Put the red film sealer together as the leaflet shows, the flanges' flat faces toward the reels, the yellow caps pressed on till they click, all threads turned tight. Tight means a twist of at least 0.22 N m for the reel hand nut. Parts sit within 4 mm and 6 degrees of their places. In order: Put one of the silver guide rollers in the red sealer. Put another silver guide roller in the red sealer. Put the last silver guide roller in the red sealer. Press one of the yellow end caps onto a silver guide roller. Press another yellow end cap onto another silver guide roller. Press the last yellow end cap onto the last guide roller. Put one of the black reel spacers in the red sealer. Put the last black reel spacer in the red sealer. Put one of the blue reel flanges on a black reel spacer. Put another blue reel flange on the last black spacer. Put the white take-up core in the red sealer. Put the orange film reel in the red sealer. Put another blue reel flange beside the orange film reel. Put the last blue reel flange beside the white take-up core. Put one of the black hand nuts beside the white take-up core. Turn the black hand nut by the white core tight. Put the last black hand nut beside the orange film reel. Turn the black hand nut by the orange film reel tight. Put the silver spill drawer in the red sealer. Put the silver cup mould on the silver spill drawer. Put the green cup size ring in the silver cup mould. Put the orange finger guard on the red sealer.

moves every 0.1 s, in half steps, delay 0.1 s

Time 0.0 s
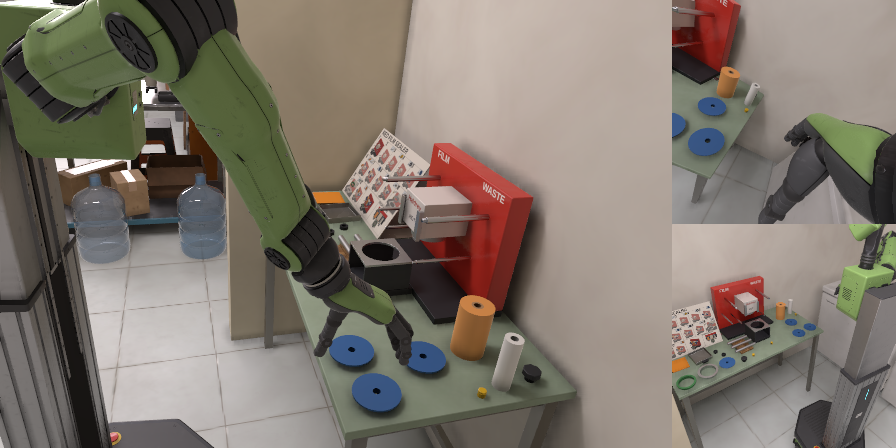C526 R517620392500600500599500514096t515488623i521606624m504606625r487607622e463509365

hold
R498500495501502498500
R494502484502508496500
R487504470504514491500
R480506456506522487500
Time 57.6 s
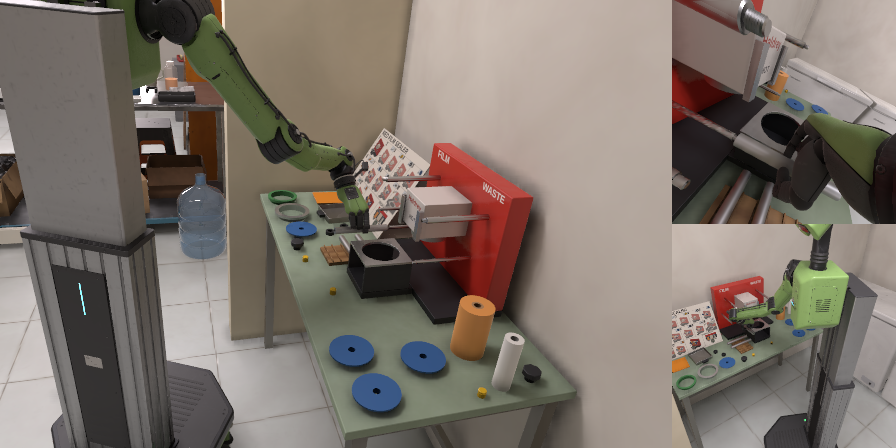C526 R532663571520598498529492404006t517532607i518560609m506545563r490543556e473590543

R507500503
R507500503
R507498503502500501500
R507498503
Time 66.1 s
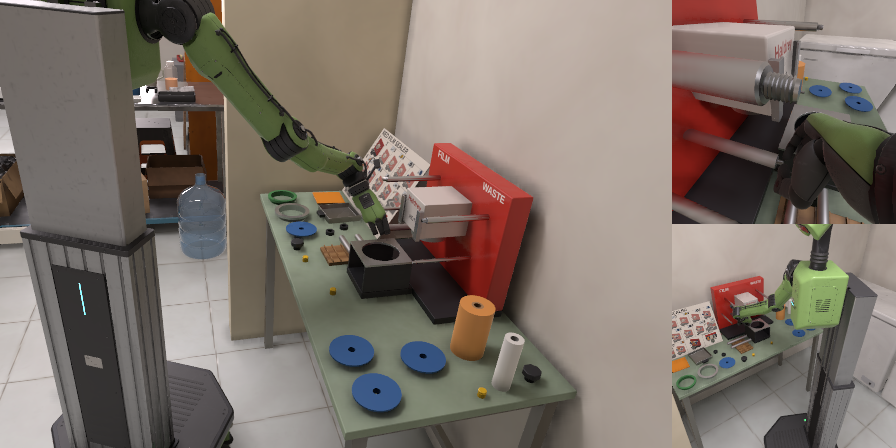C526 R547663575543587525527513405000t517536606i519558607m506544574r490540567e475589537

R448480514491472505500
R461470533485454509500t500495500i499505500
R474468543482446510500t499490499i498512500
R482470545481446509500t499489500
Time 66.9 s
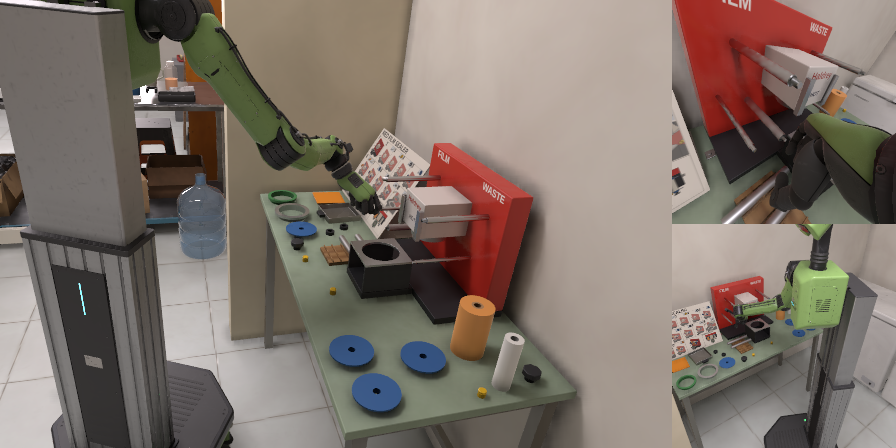C526 R533653588517596522580500440018t517524606i517570607m506544574r490540567e475589527

R473518512477448507500
R465534500476448509500
R466552487479446508500
R476562476482446505500
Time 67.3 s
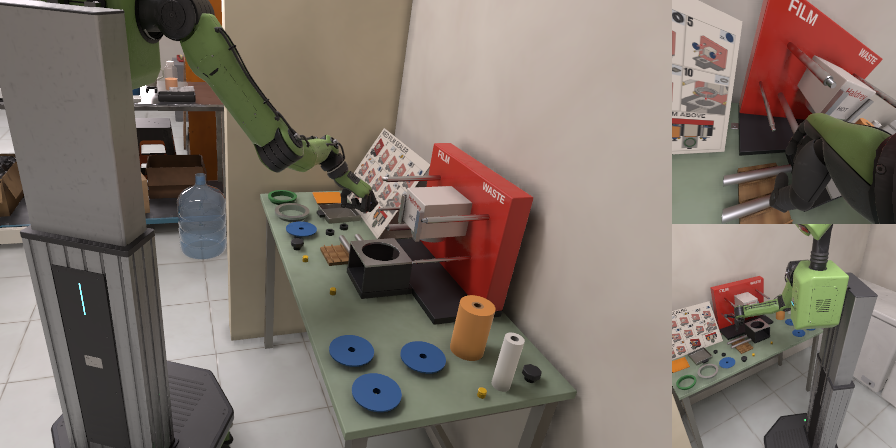C526 R527658589504600509597498477018t517524606i517570607m506544574r490540567e472590523

R488564468486446502500
R500558467489446500500
R509544471493456497500
R512526479495470496500
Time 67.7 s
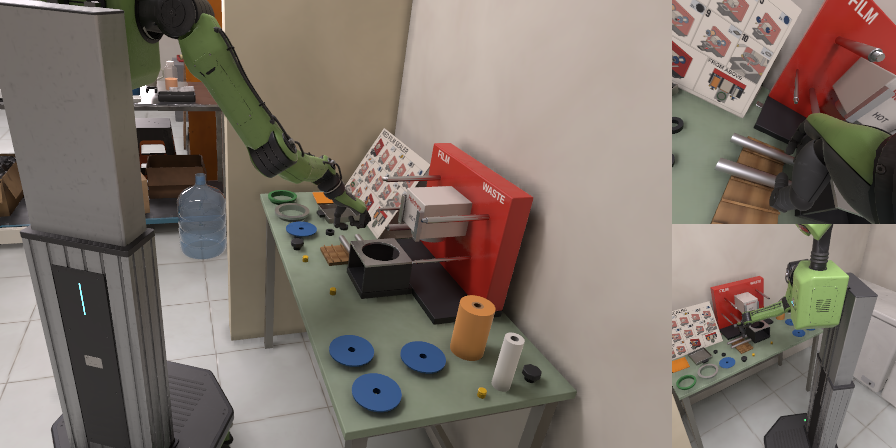C526 R525672582501600499599499517018t517524606i517570607m506544574r490540567e470590518

R508514486497482497500
R503506493499490497500
R502502496
R501500498500498500500
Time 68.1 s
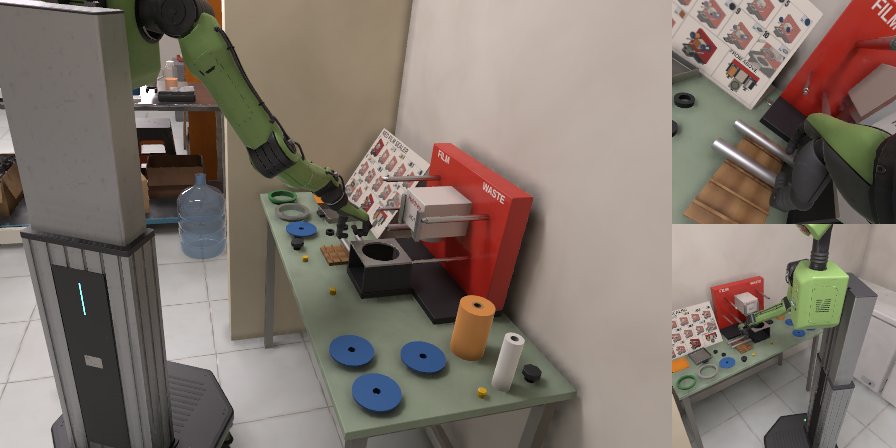C526 R526674579503600497596497529018t517524606i517570607m506544574r490540567e471590516

hold
hold
hold
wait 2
R500520515503500503500t501505500i501495500
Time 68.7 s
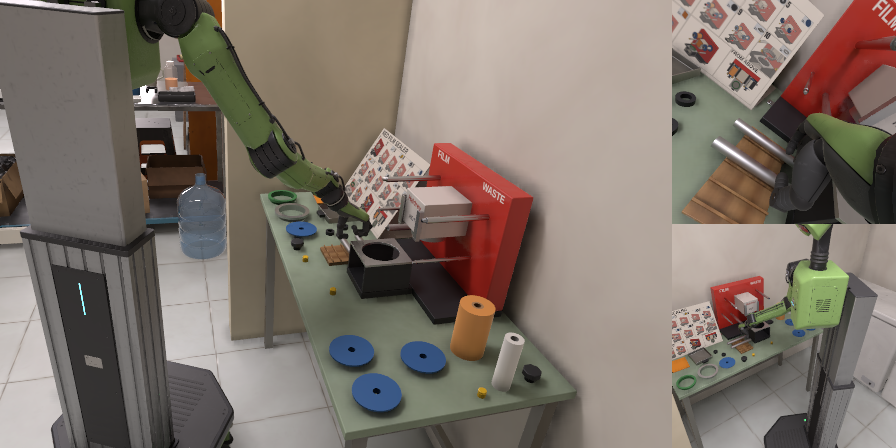C526 R527675579504600497595497530018t517524606i517570607m506544574r490540567e471590516

R498538530506502505500
R493544530508500506500
R495538522506500505500i500498500
R496534509507500503500t500499500i499500500r500500499
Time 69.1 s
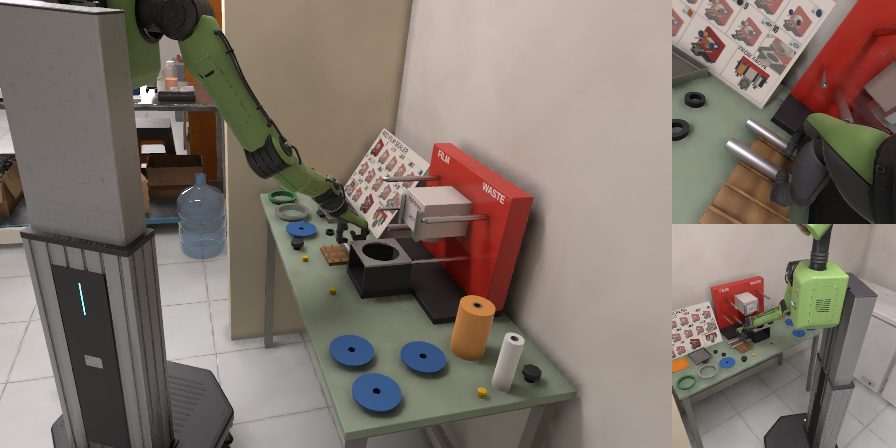C526 R526683585499600502596500529011t518529606i518565607m506544574r490540567e467594525

R498528504507500503500t500500499i500497499m500500499
R500522500505500502500t500501500i500499500m500499500
R500516500504500502500t500502500i500498500m500500499
R500510500t500501501i500501501m500500501
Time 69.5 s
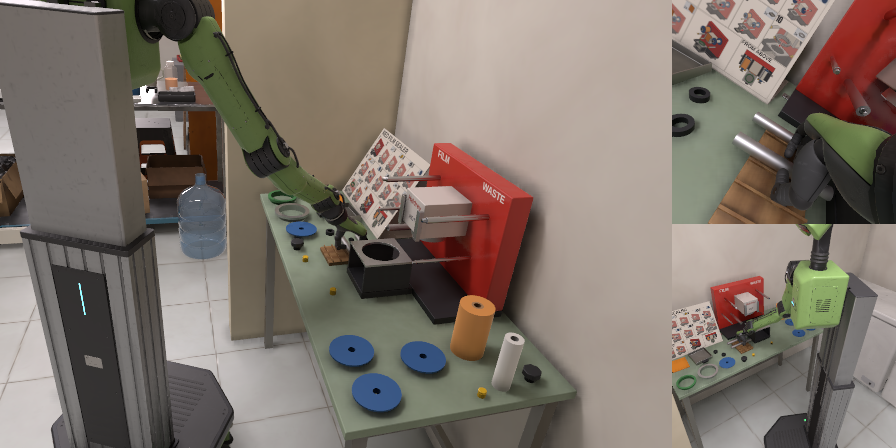C526 R525689585497600506596501529009t517529606i518564607m506543574r490540566e466595530

hold
hold
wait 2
Rt500504500i500495500
Rt500505500
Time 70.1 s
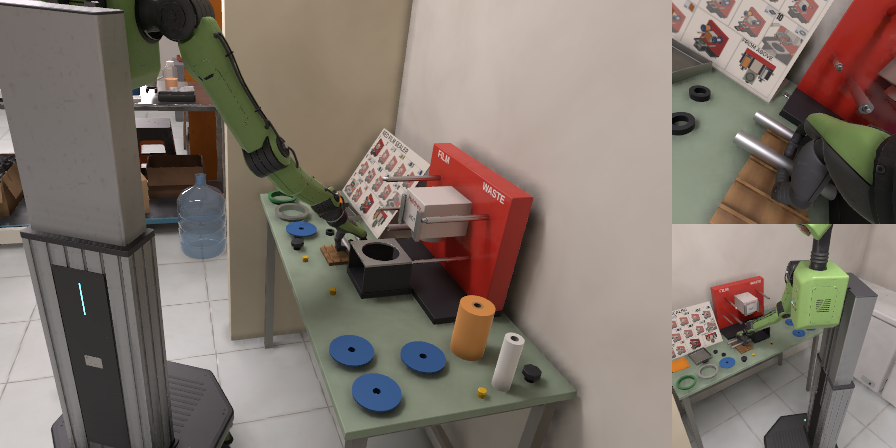C526 R525689585497600507596501530009t517530607i518565608m506543574r490540566e466595530

Rt500499500i501495500
Rt500501498i500498498
Rt501506496i501494496m500500497r500500498
Rt501511495i501492495r500500497
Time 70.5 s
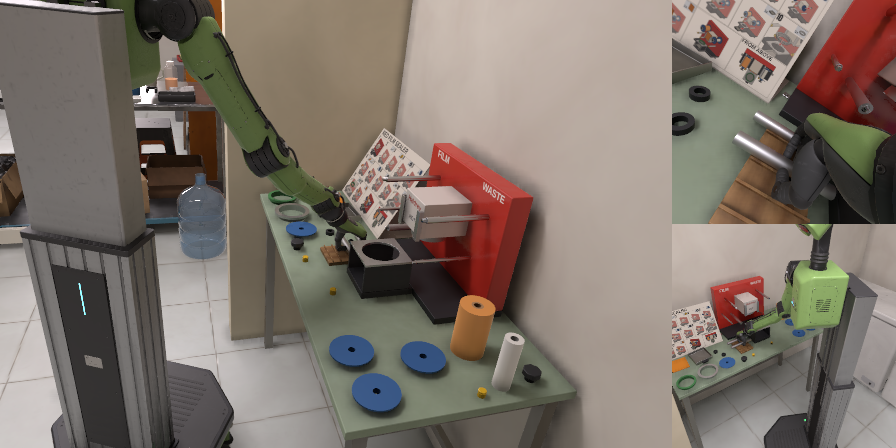C526 R525689585497600507596501529007t517531606i518561608m506543574r490540566e466595530

Rm500500497r500500497
Rt501511495i502490495m500500497r500500497
Rm500500497r500500497
Rm500500497r500500497
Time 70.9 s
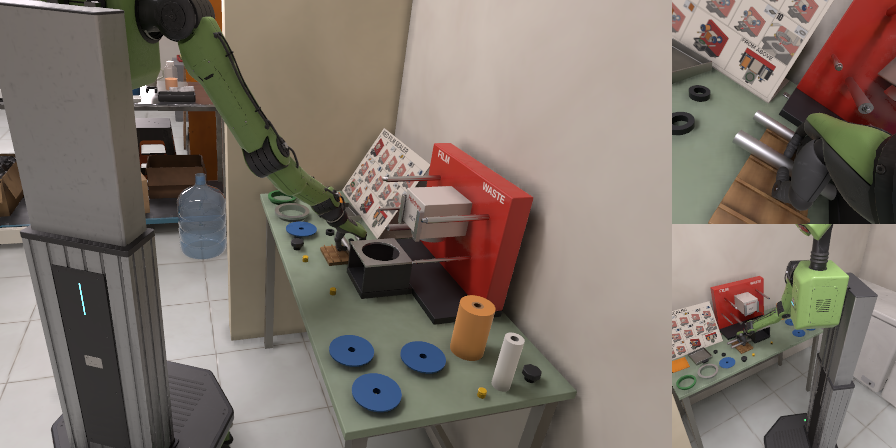C526 R525689585497600507596501530006t518532606i518562608m506543570r490540562e466595530

Rm500500497r500501497
R499498502
R500488500501500498500m500500497r500501498
R500474500
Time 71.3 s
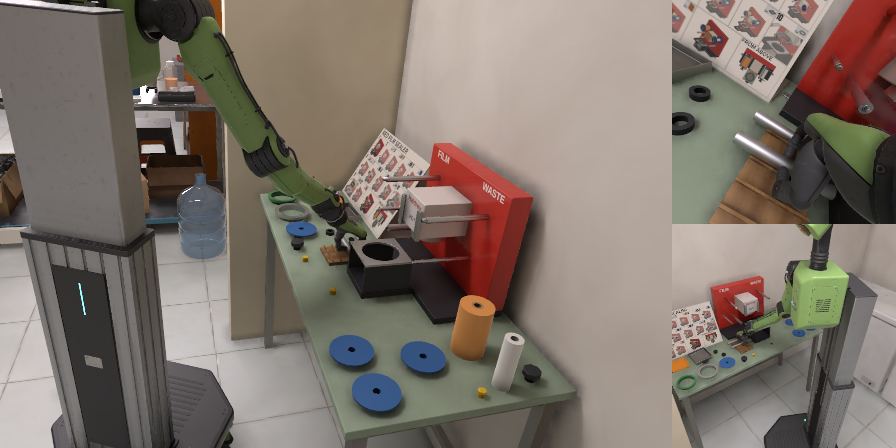C526 R525689586497600507596501529006t518532606i518562608m506543566r490541558e466595529

R498454505501506498500
R493440515503514499500m500501498r500501499
R485442533506530505500
R478452545508548510500
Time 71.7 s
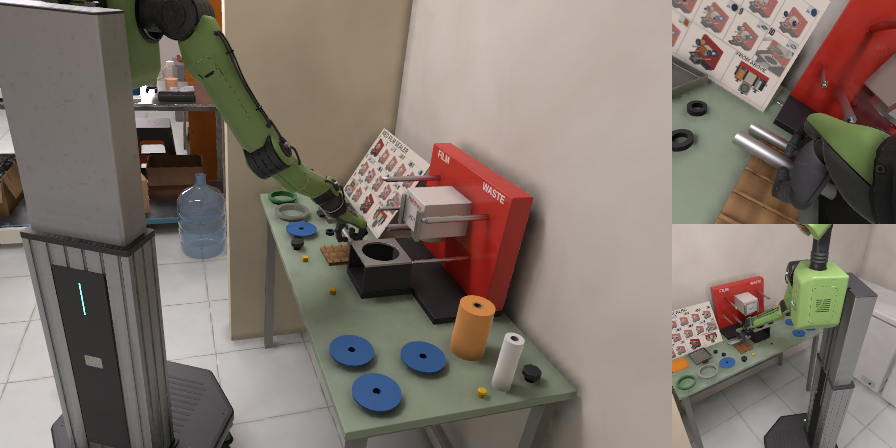C526 R525678588499600509598499522006t518532606i518562608m506544563r490542557e468593523

R475464541508558512500
R474472528505560513500
R474476510501560512500
R474474495497560507500
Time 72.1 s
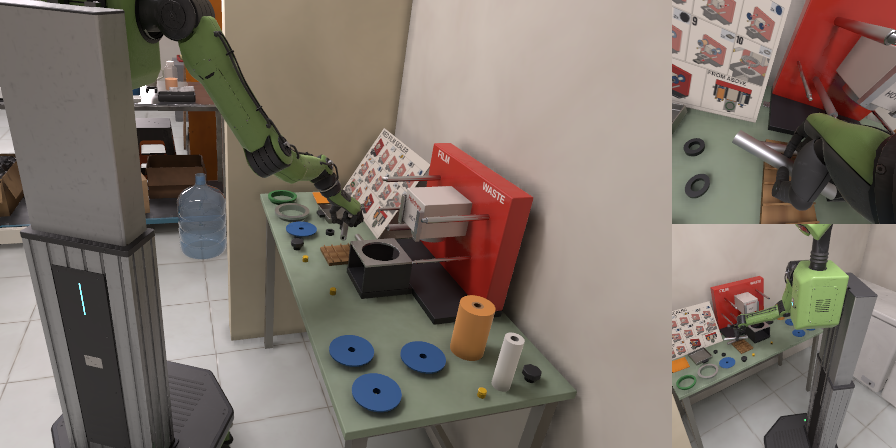C526 R519671595495599515597508479006t518532606i518562608m506544563r490542556e466595530

R473472477493560506500
R474472466490558502500
R479472460487550499500
R485476460488538497500
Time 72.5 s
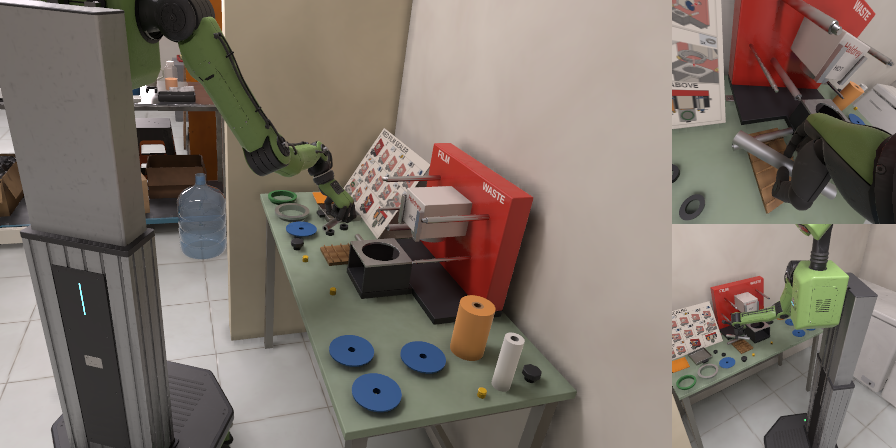C526 R514665590499599512579509439006t518532606i518562608m506544563r490542556e465596533

R492486474493522497500
hold
hold
hold
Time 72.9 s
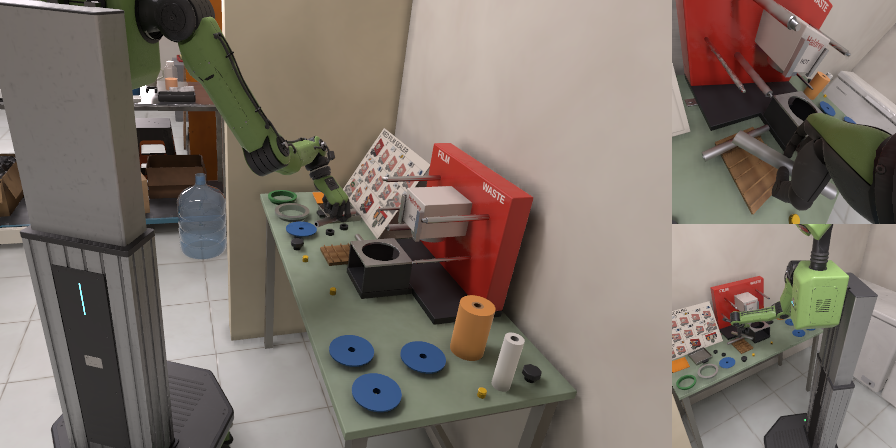C526 R512662585501600508569505428006t518532606i518562608m506544563r490542556e465596533

R500498500
R500490500e500492500
R500482500e500482500
R500478500e500478500
Re500486500
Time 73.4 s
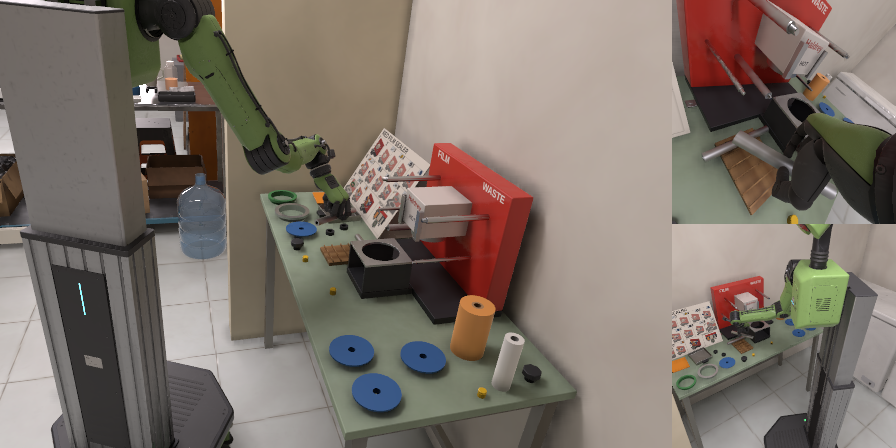C526 R512660585501600508570505428006t518532606i518562608m506544563r490542556e466593533

hold
hold
hold
hold
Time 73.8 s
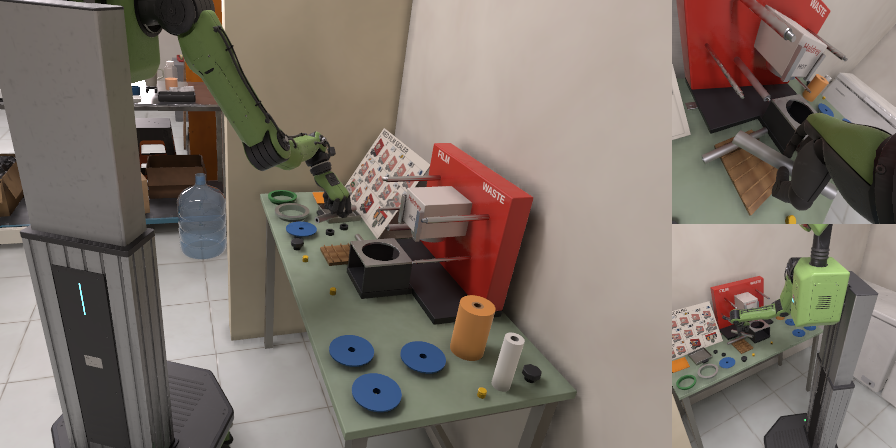C526 R512659585501600508570505428006t518532606i518562608m506544563r490542556e466592533

B500500497
B500500490
B500500484
B500500487
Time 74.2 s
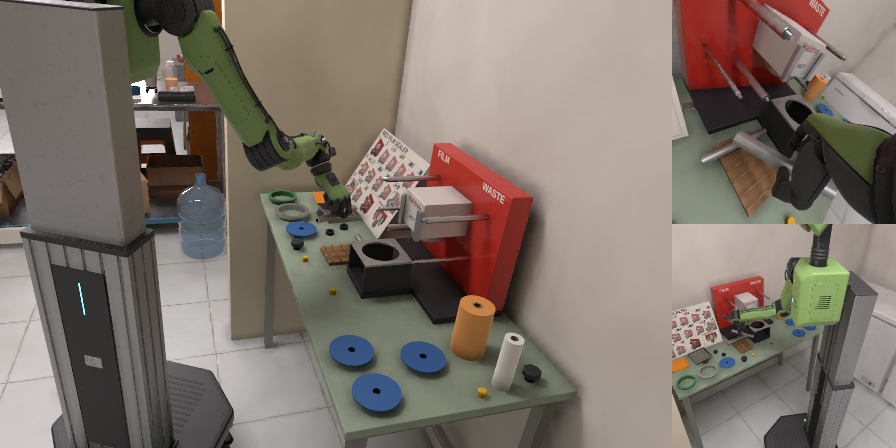C526 R513659583502600508568504427006t518532606i518562608m506544563r490542556e466592531

hold
hold
hold
R504500511500514500500
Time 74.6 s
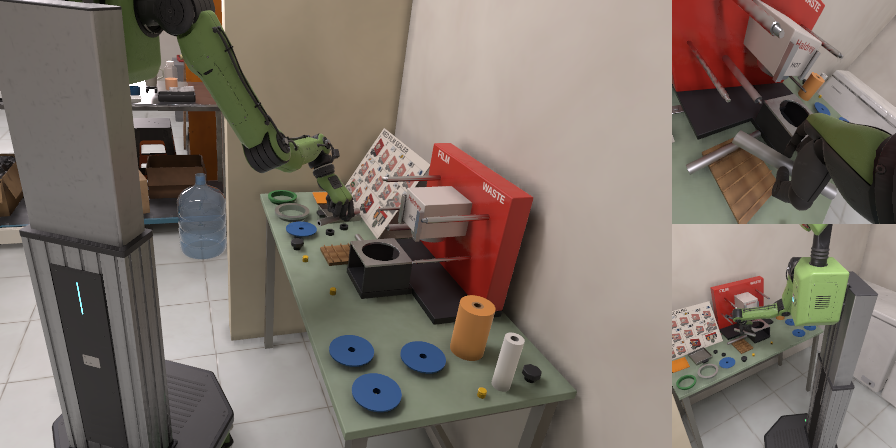C526 R514659580502600508567505426006t518532606i518562608m506544563r490542556e466592530

R511502518501532498500
R521500527501542498500
R527496528498546499500
R524490524498540499500
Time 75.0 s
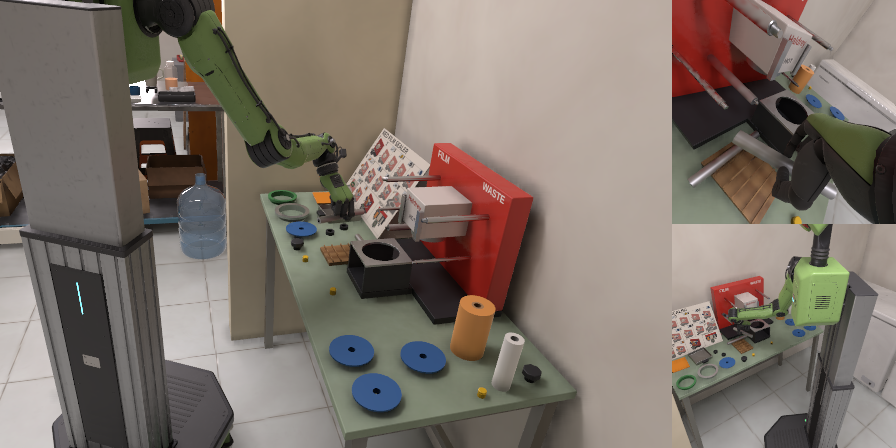C526 R518659585504600507548504412006t518532606i518562608m506544563r490542556e467590545

R519488517498532499500
R512490508498522499500
R505492502498514499500
R502496501
